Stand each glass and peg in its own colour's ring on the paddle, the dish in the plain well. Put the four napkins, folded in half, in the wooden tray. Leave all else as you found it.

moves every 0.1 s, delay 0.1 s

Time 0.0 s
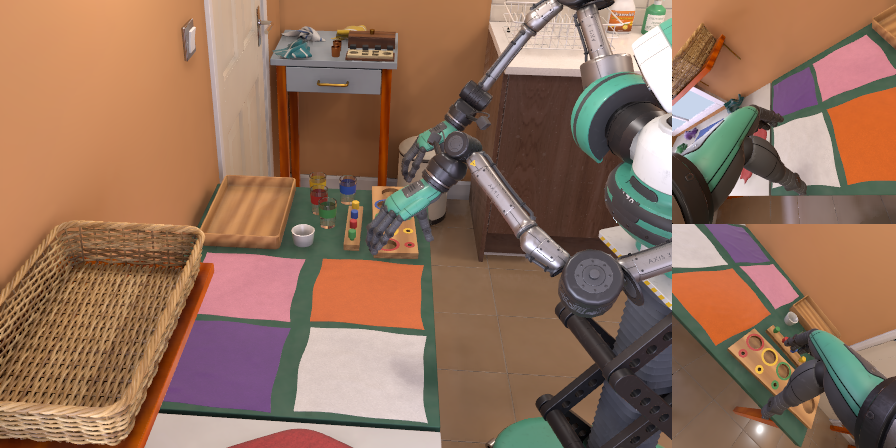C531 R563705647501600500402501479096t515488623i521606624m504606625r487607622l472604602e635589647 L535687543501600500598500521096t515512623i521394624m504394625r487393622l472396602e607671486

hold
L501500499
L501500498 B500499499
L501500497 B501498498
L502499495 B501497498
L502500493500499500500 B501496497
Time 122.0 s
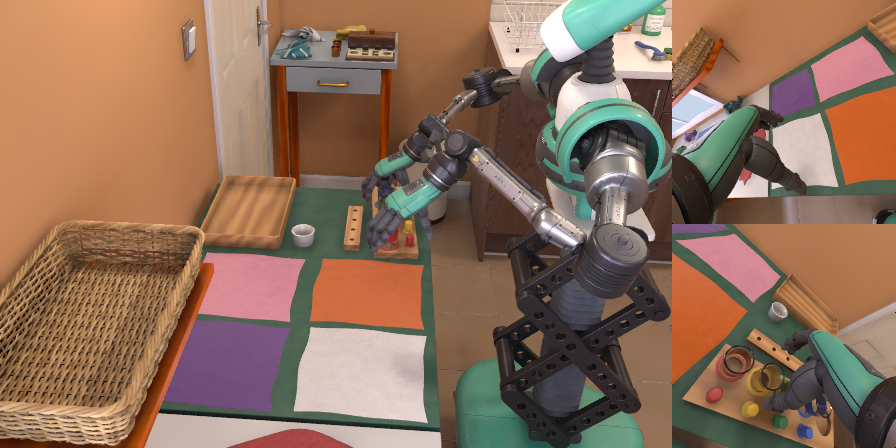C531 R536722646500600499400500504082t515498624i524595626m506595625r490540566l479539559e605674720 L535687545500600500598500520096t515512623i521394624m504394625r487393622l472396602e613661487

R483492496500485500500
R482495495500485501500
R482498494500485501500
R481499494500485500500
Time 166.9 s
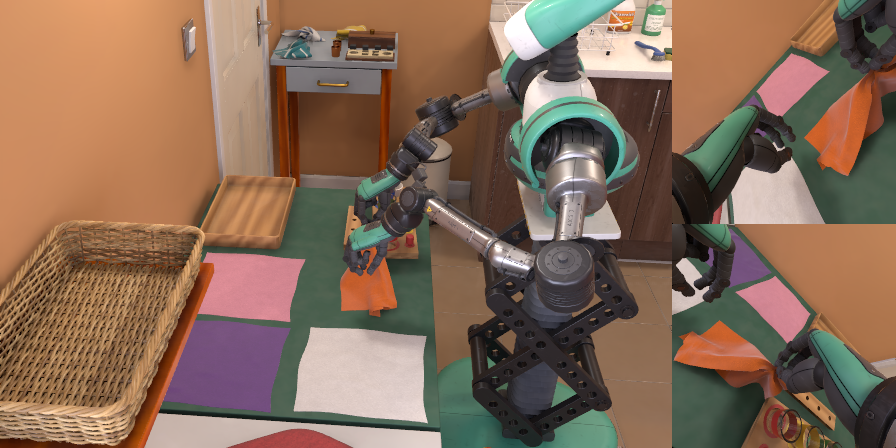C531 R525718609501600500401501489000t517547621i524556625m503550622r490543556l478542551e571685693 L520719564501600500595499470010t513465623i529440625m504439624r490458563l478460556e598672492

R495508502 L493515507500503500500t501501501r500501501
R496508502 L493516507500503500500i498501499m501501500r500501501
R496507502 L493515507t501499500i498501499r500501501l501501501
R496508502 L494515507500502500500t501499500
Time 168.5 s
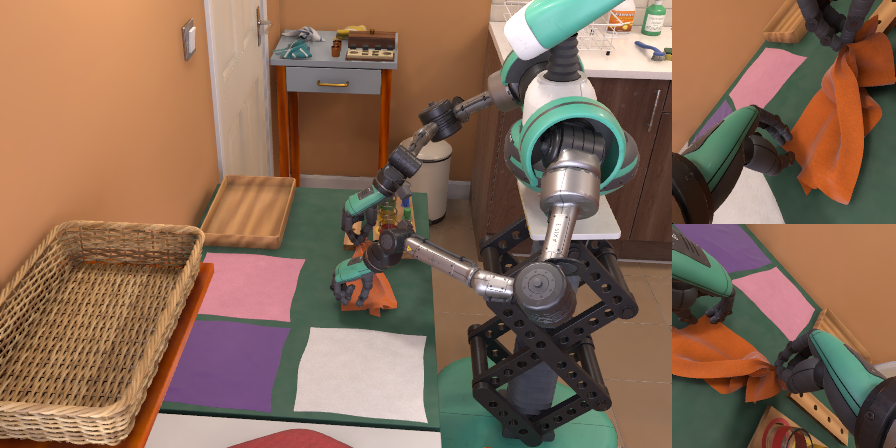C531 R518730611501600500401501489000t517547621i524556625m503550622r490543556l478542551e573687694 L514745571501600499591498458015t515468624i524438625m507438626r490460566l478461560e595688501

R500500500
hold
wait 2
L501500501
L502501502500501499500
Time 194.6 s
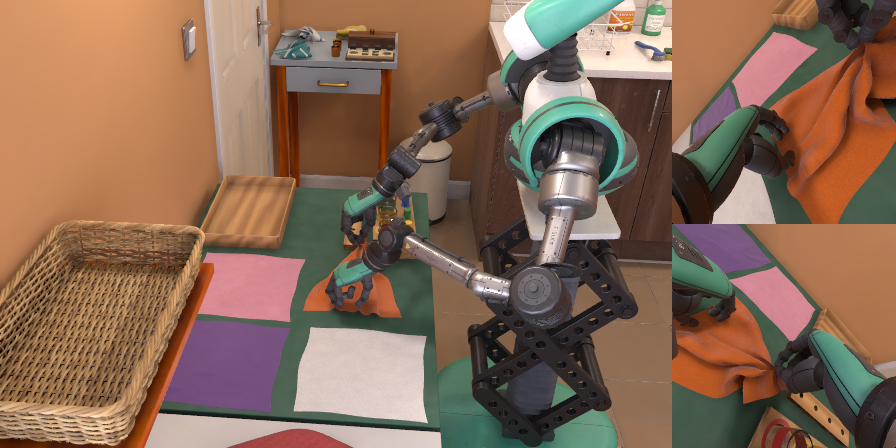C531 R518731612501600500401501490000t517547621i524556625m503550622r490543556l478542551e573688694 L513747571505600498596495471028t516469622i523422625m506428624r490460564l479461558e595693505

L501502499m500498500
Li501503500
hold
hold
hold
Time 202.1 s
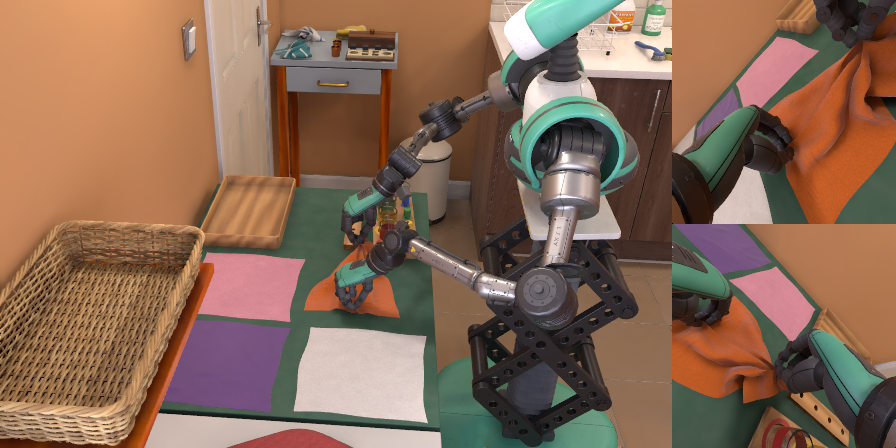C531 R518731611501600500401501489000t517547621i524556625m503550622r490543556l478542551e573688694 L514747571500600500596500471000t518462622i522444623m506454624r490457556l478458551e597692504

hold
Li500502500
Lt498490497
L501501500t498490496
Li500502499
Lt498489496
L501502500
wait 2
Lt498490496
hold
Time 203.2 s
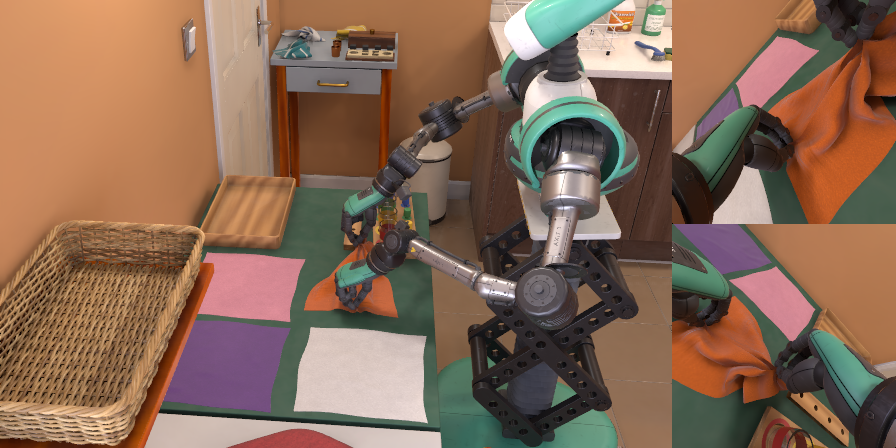C531 R518731611501600500401501489000t517547621i524556625m503550622r490543556l478542551e573688694 L514747571500600500596500471000t519459622i523445624m507454624r490457556l478458551e597692504

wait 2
L500499500
L501497500
L500494499
L500491499
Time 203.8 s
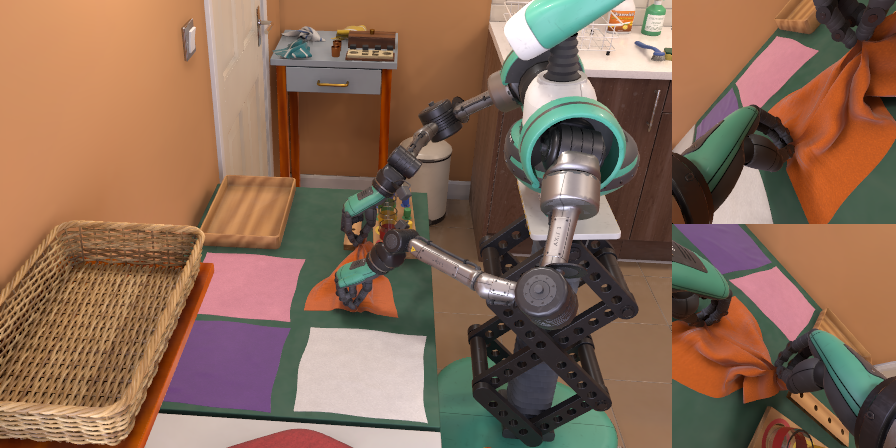C531 R518731611501600500401501489000t517547621i524556625m503550622r490543556l478542551e573688694 L514747571500600500596500471000t519459622i523445624m507454624r490457556l478458551e597692504

L499488499
L499487500
L499487499
L500488499
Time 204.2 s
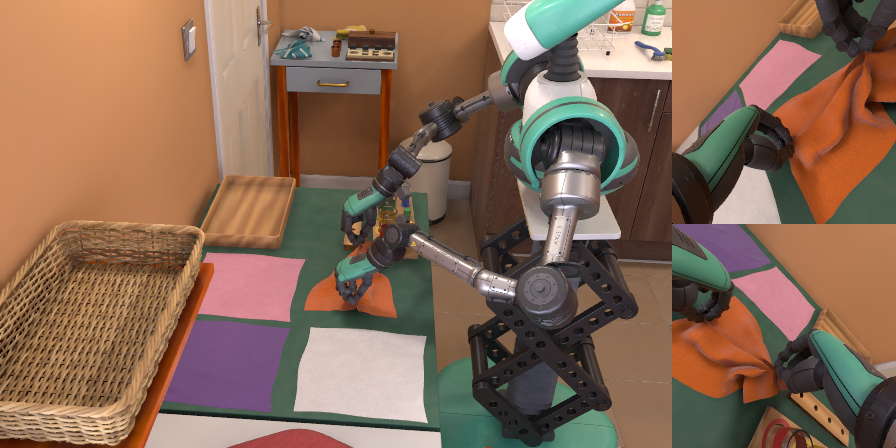C531 R518731611501600500401501489000t517547621i524556625m503550622r490543556l478542551e573688694 L514743571500600500596500471000t519459622i523445624m507454624r490457556l478458551e597691503

L500487499
L500487500
L499487499
L499488499500501499500
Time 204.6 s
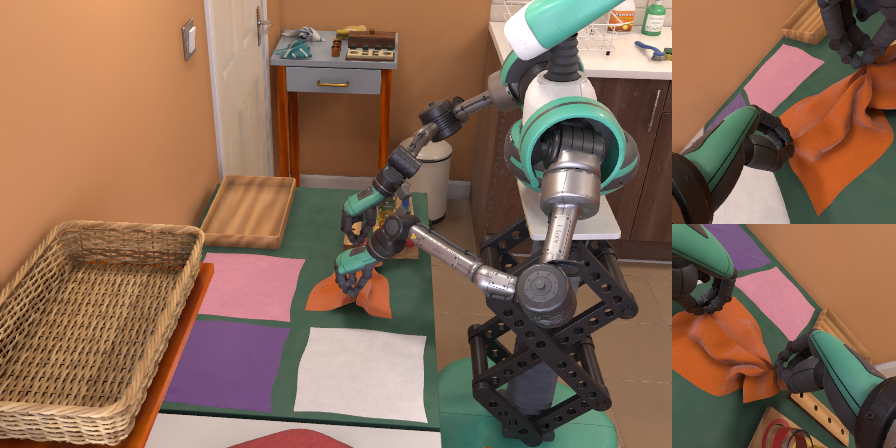C531 R518731611501600500401501489000t517547621i524556625m503550622r490543556l478542551e573688694 L513737571500600500596500472000t519459622i523445624m507454624r490457556l478458551e596689502

L500488499
L500490499
L500492500
L499494500
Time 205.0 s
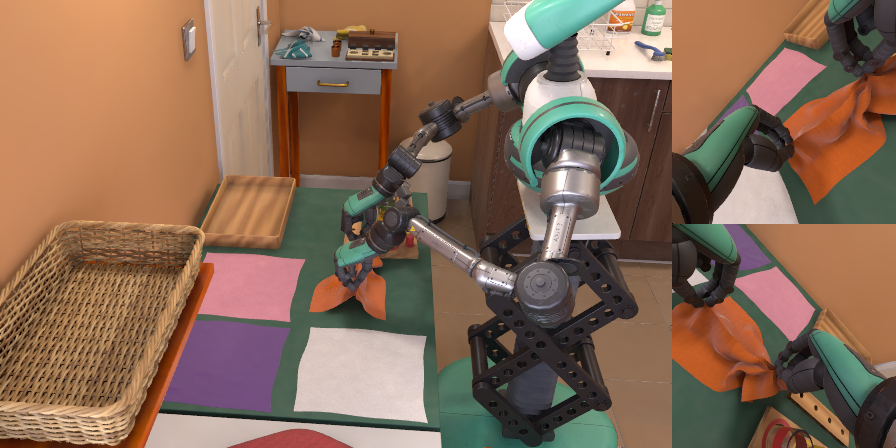C531 R518731611501600500401501489000t517547621i524556625m503550622r490543556l478542551e573688694 L513733570501600500596499471000t519459622i523445624m507454624r490457556l478458551e595687501

hold
L500499500
hold
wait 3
R500497500 L500498500
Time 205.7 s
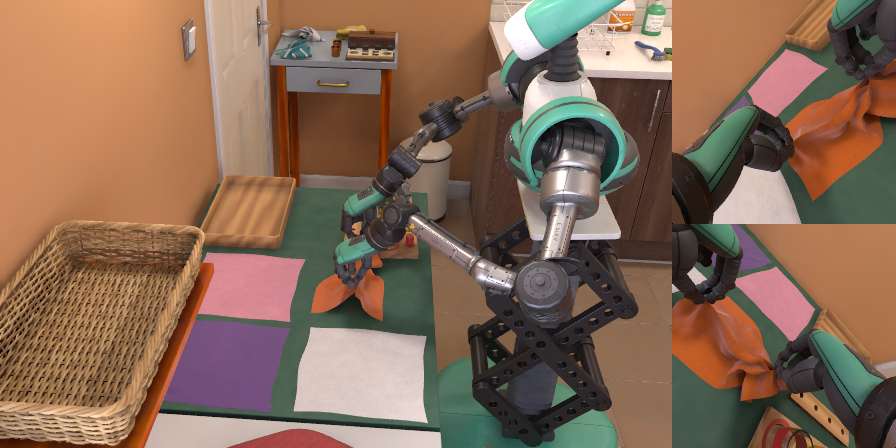C531 R518731611501600500401501489000t517547621i524556625m503550622r490543556l478542551e573688694 L513731570501600500596499471000t519459622i523445624m507454624r490457556l478458551e595687501

R499495500 L500495499
R499492500 L499491498
R499489500 L499489498
R498486500 L498486498
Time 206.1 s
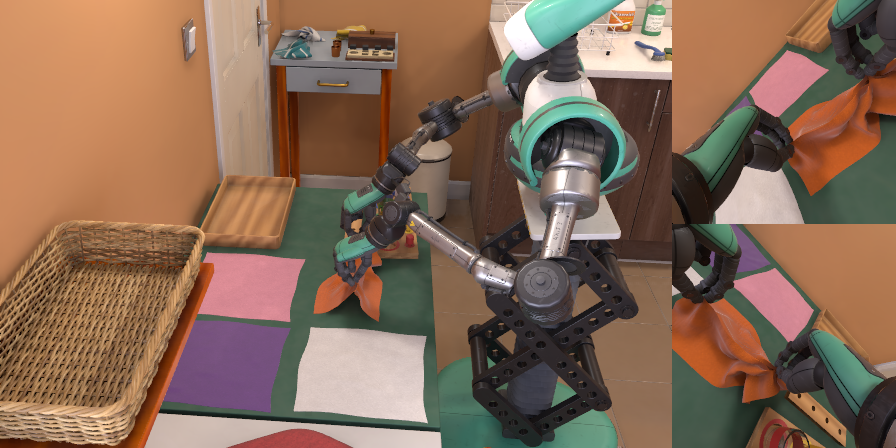C531 R518728612501600500401501489000t517547621i524556625m503550622r490543556l478542551e573687694 L513729570501600500596499471000t519459622i523445624m507454624r490457556l478458551e594686500

R497484500 L498484497
R497484500 L497484497500500501500
R497484500 L497484497
R495484500 L496484498
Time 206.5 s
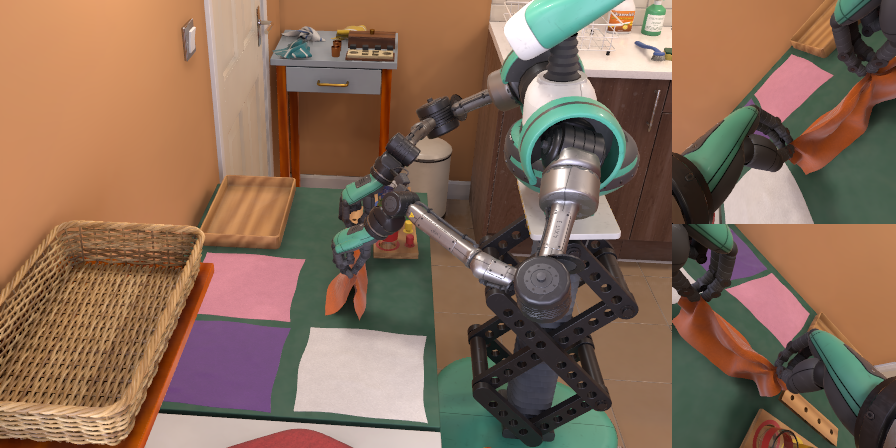C531 R516722612501600500401501490000t517547621i524556625m503550622r490543556l478542551e571685694 L512723569500600500596500471000t519459622i523445624m507454624r490457556l478458551e593684499

R494484500 L495484498
R493485500500500501500 L494484498
R493485501 L493484498
R492485501 L493485499500499500500
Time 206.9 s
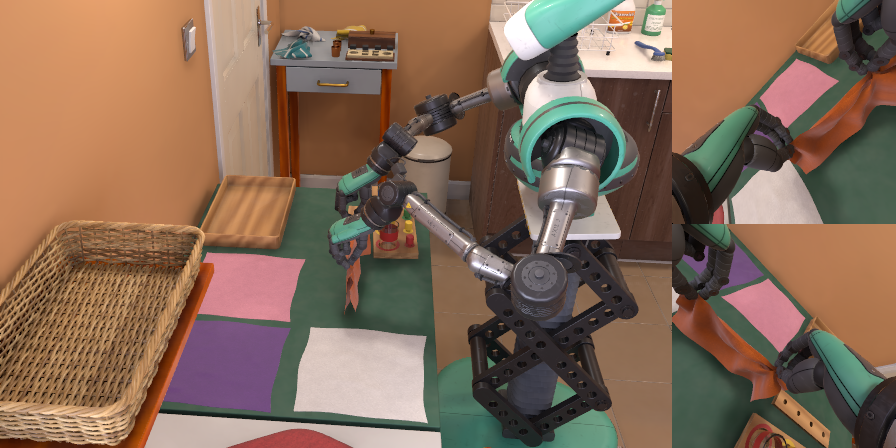C531 R514716612500600500401500489000t517547621i524556625m503550622r490543556l478542551e570683693 L509716568500600500596500471000t519459622i523445624m507454624r490457556l478458551e591683499

R492486501 L493486499
R493488501 L493487499
R494489501e495492500 L493489499
R495491500 L495491500
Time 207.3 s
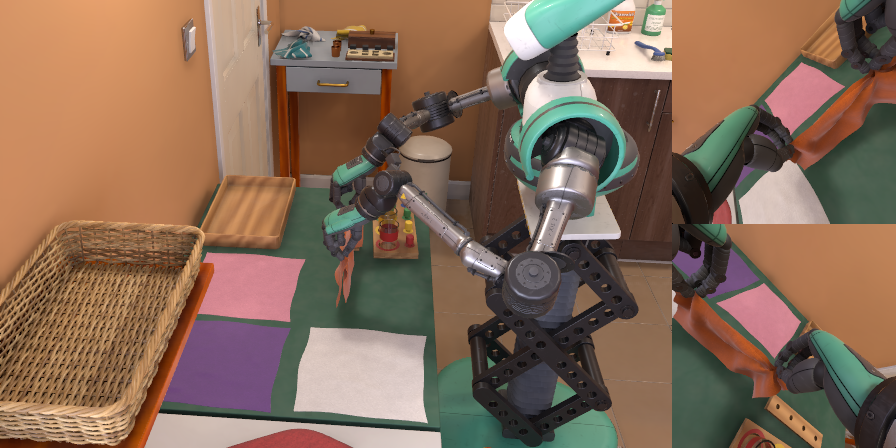C531 R511710612500600500401500490000t517547621i524556625m503550622r490543556l478542551e568680692 L506710567500600500596500471000t519459622i523445624m507454624r490457556l478458551e588682501

R497494500 L497494500
R498497500 L499496500
hold
hold
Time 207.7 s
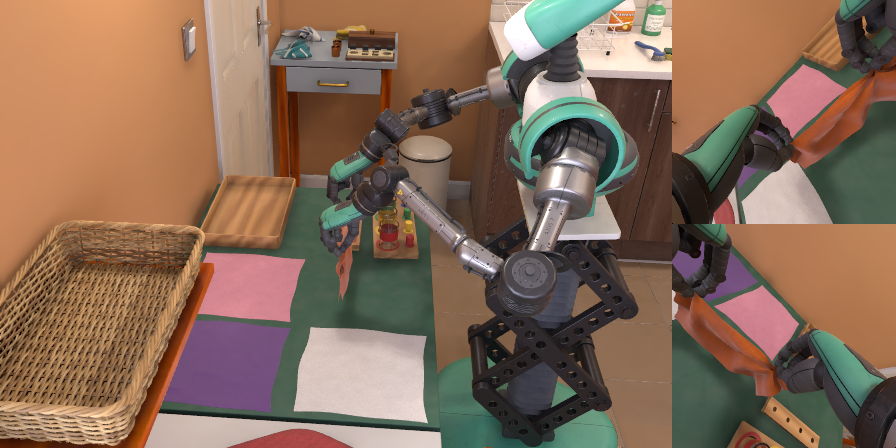C531 R509708612500600500401500489000t517547621i524556625m503550622r490543556l478542551e566678692 L505708567500600500596500471000t519459622i523445624m507454624r490457556l478458551e586682501

L500500500
hold
hold
hold
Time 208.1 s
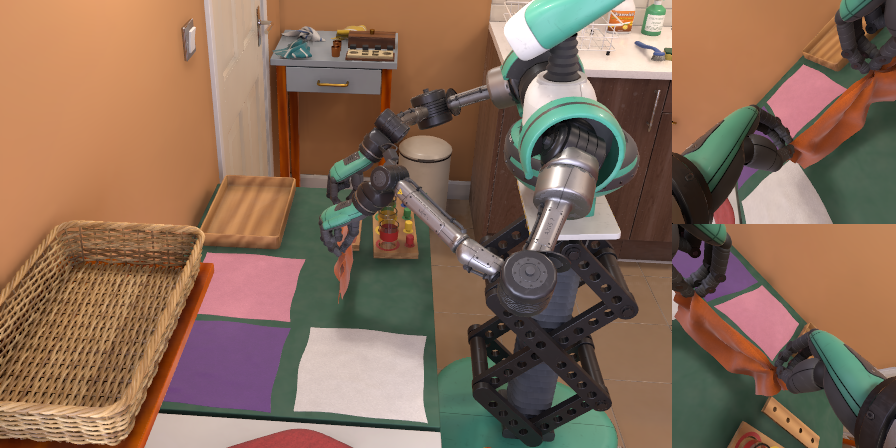C531 R509708612500600500401500489000t517547621i524556625m503550622r490543556l478542551e566678692 L505708567500600500596500471000t519459622i523445624m507454624r490457556l478458551e586682501

hold
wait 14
B503493500
B508480501
B513465502
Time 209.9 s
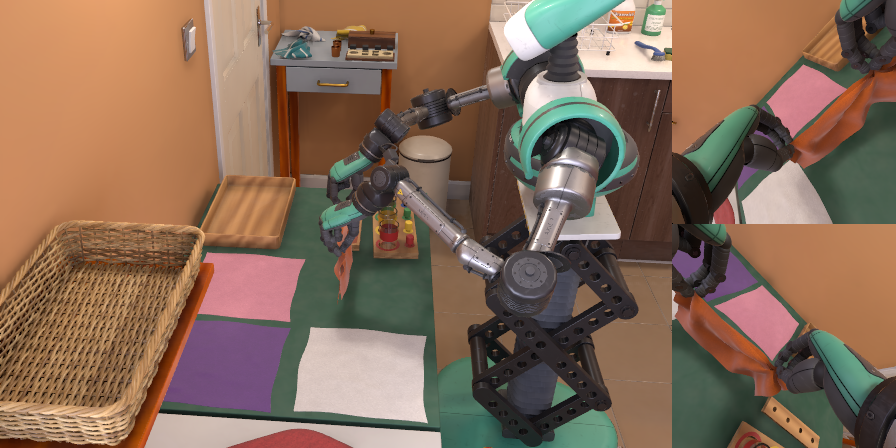C531 R509708612500600500401500490000t517547621i524556625m503550622r490543556l478542551e566679693 L505708567500600500596500471000t519459622i523445624m507454624r490457556l478458551e586682502

B517457502
B517456501
B514464501
B509478501
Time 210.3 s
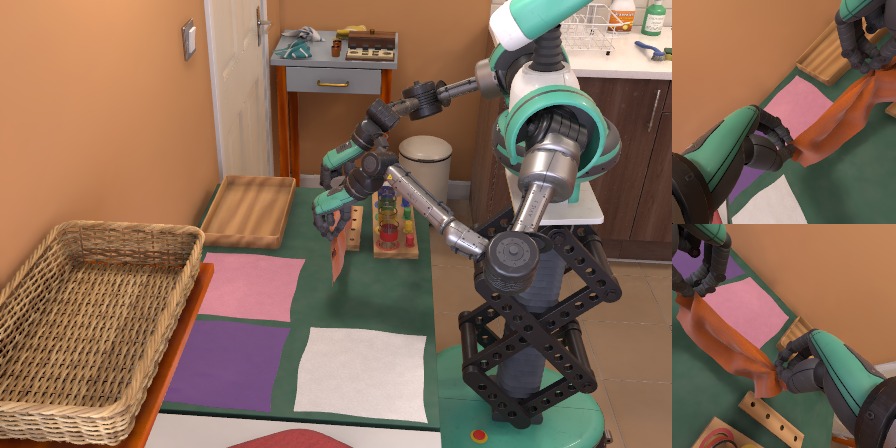C531 R505708627500600500401500489000t517547621i524556625m503550622r490543556l478542551e561678709 L501708582500600500596500472000t519459622i523445624m507454624r490457556l478458551e582682519

R503498493
hold
hold
hold
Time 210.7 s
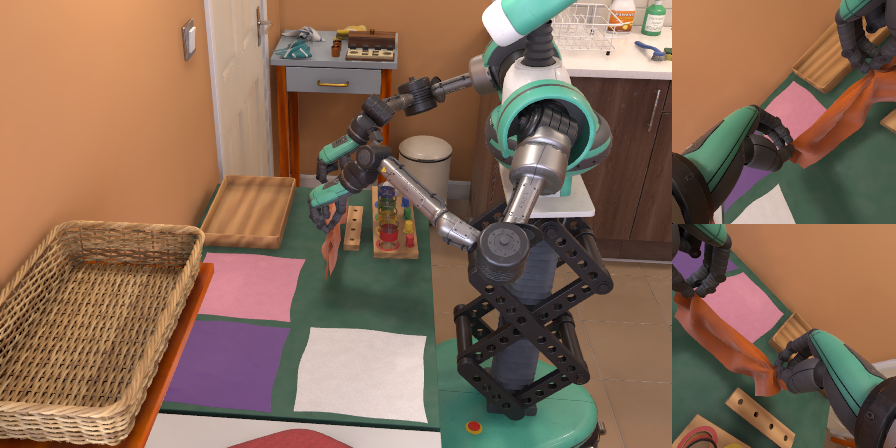C531 R503708634500600500401500489000t517547621i524556625m503550622r490543556l478542551e559679715 L499708589500600500596500472000t519459622i523445624m507454624r490457556l478458551e580682524

hold
hold
hold
hold
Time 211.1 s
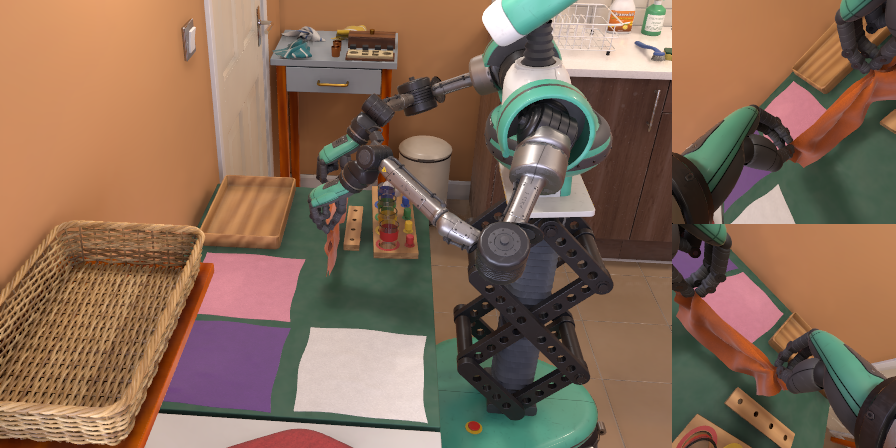C531 R503709635500600500401500489000t517547621i524556625m503550622r490543556l478542551e559679715 L499708590500600500596500472000t519459622i523445624m507454624r490457556l478458551e580682524

hold
hold
hold
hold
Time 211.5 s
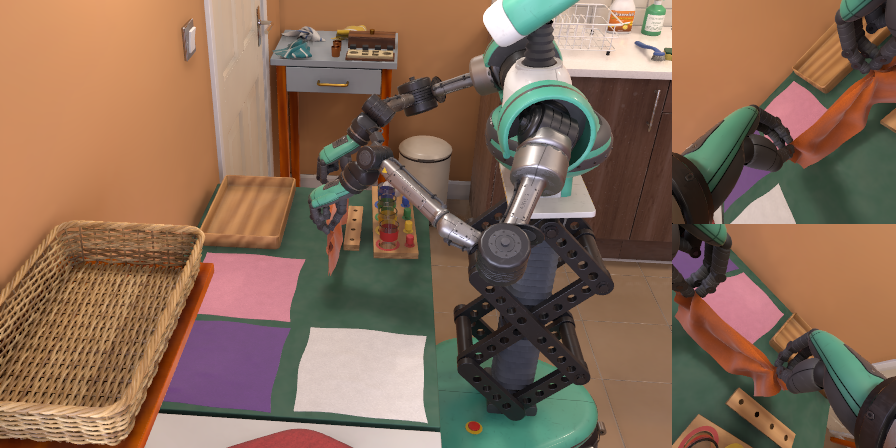C531 R503708634500600500401500489000t517547621i524556625m503550622r490543556l478542551e559679715 L499708590500600500596500472000t519459622i523445624m507454624r490457556l478458551e580682524

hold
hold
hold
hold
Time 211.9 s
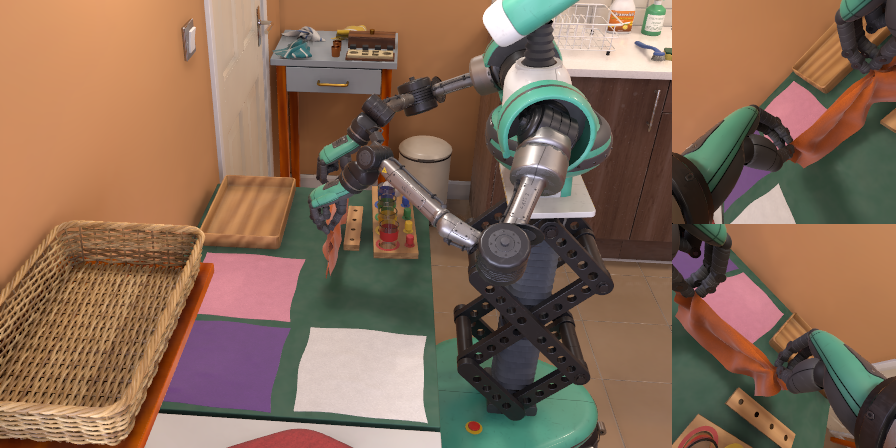C531 R503708634500600500401500489000t517547621i524556625m503550622r490543556l478542551e559679715 L499708590500600500596500472000t519459622i523445624m507454624r490457556l478458551e580682524

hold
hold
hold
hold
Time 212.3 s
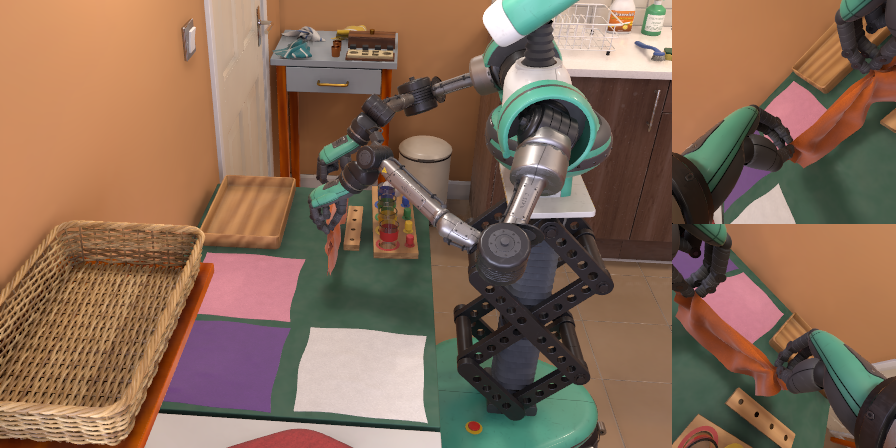C531 R503708635500600500401500489000t517547621i524556625m503550622r490543556l478542551e559679715 L499708590500600500596500472000t519459622i523445624m507454624r490457556l478458551e580682524

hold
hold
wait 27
R499499503 L499499503
R498499506500500501500 L498499506500500501500
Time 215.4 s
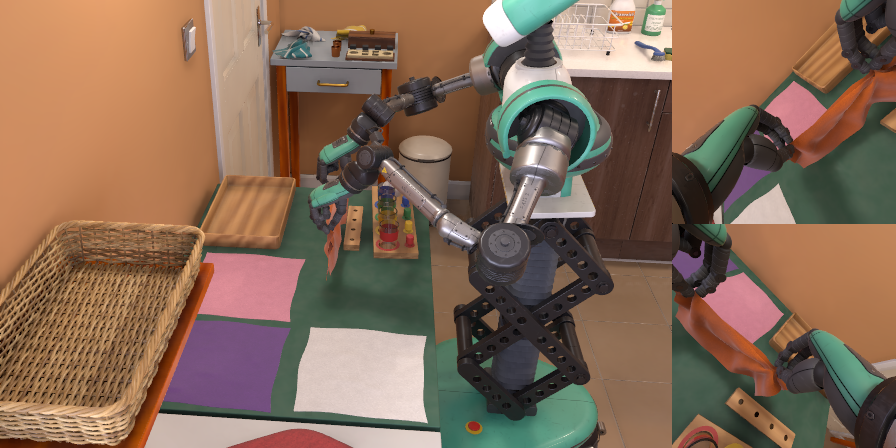C531 R503708635500600500401500489000t517547621i524556625m503550622r490543556l478542551e559679715 L499708590500600500596500472000t519459622i523445624m507454624r490457556l478458551e580682524

R496498508 L496498509
R495498510500500502500 L495498511500500502500
R494497513 L494497512
R494497515500500502500 L494497515501500502500
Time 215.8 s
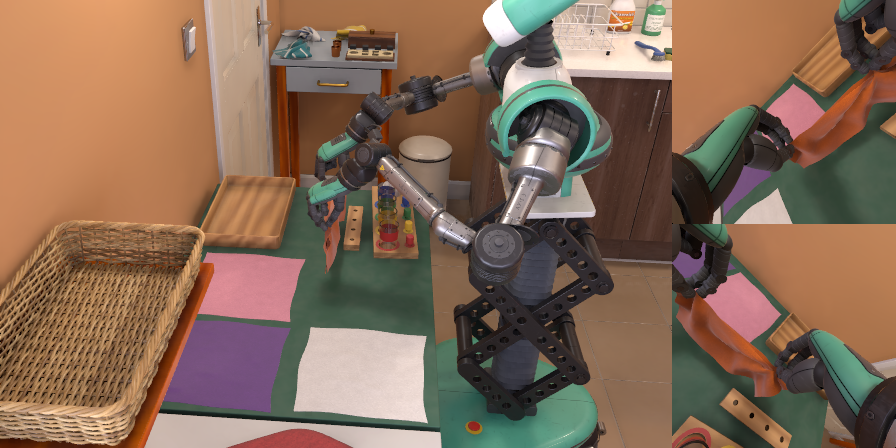C531 R501708638498600500401498489000t517547621i524556625m503550622r490543556l478542551e560678717 L497708593498600500596502472000t519459622i523445624m507454624r490457556l478458551e578684527

R493496518500500503500 L492496517501500503500
R491496520500500503500 L491496519500500503500
R490496522501500503500 L490496522500500503500
R489496524501500503500 L489495524500500504500
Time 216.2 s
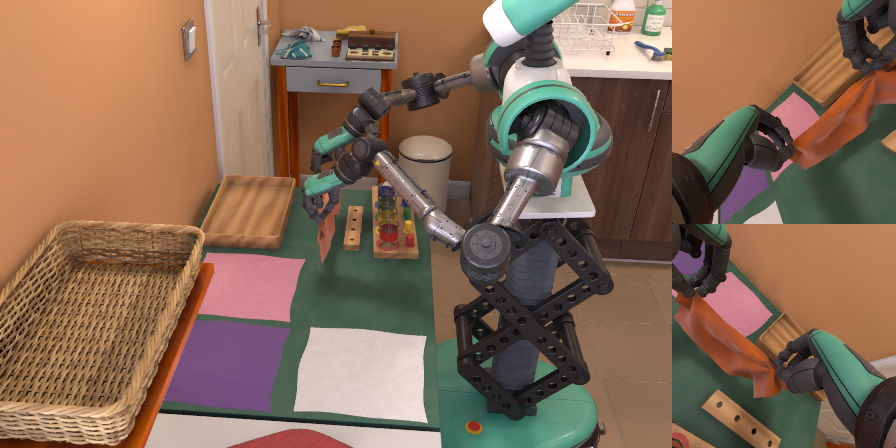C531 R498706645495600500401495489000t517547621i524556625m503550622r490543556l478542551e563678723 L494706600495600500596505472000t519459622i523445624m507454624r490457556l478458551e573687532

R488495526500500504500 L488495526500500504500
R488494527500500504500 L488495527501500504500
R488495527500500504500t503523487e509493518 L488495527501500504500
R488495527501501504500 L487495527500500505500
